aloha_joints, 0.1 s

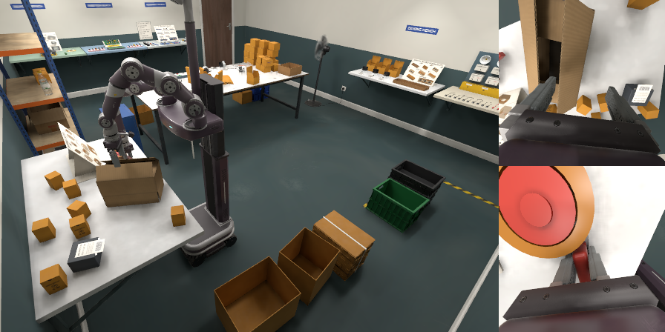R joints 37 91 6 82 -27 0 -114, 339 -400 781, 0 0 -100, -97 -25 0, 26. L joints -18 39 12 100 0 30 -10, 450 65 1089, -1 0 -100, 47 88 0, 94. Torso joints 911. Base. Camera 598 1332 1854, -51 -63 -59, -79 61 3
[-0.306, 0.682, 0.202, 1.743, 0.001, 0.519, -0.182, 1.00, 0.649, 1.594, 0.106, 1.439, -0.474, -0.001, -1.994, 0.28, 0.911, 0.000, 0.000, 0.000]

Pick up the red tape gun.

[-0.307, 0.687, 0.200, 1.736, 0.000, 0.523, -0.185, 1.00, 0.648, 1.623, 0.047, 1.469, -0.469, -0.001, -1.989, 0.01, 0.911, 0.000, 0.000, 0.000]
